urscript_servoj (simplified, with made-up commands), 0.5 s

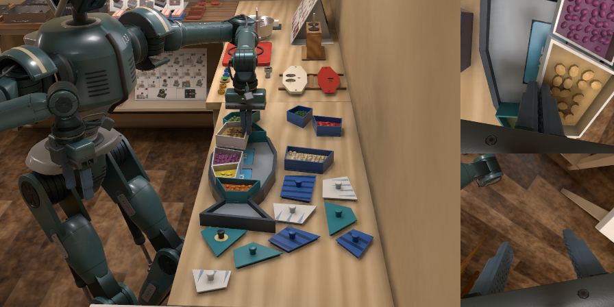R joints 82 83 -70 132 -82 99 -29, 314 -320 181, 0 0 -100, 98 -18 0, 61. L joints 73 67 -78 126 -97 91 -5, 360 264 95, 0 0 -100, -89 -45 0, 2. Torso joints 363. Base. Camera 1282 -1077 847, -53 72 -45, 82 57 -4
right: servoj([1.4345, 1.4422, -1.2239, 2.3061, -1.4394, 1.7358, -0.5146])
right: rq_move(114)
left: servoj([1.2803, 1.1721, -1.3653, 2.1924, -1.6945, 1.5862, -0.0920])
left: rq_move(249)
set_torso([0.363])
set_base([0.000, 0.000, 0.0000])

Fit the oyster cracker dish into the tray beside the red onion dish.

left: servoj([1.2532, 1.1695, -1.3792, 2.1900, -1.7244, 1.5599, -0.0898])
left: rq_move(255)
set_base([0.000, 0.000, -0.0002])
